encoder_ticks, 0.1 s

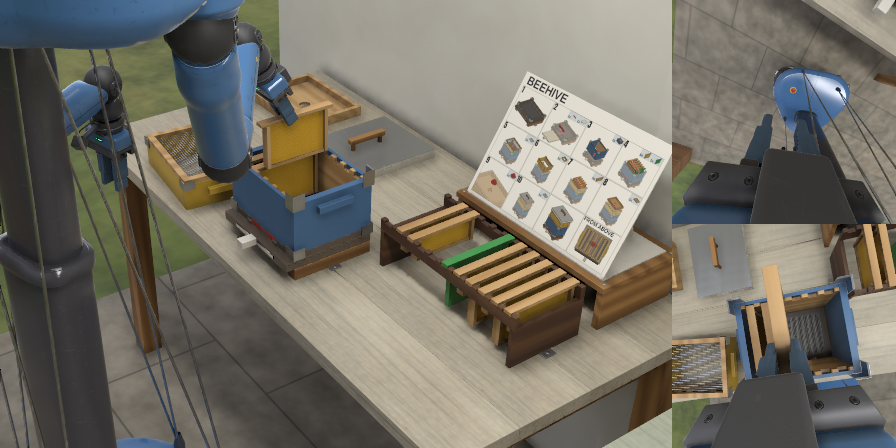R joints -37 22 92 -22 -96 47, 556 45 318, 44 -12 -89, -27 -96 0, 19. L joints 4 -36 139 0 -102 -4, 216 227 237, 0 1 -100, 0 -100 -1, 32. Torso joints 818. Base. Camera -972 -1356 1381, 65 53 -54, 64 -77 1
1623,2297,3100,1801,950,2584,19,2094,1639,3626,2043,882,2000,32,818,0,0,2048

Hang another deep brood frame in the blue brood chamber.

1619,2278,3057,1796,1008,2609,0,2092,1639,3626,2043,882,2002,32,817,0,0,2048
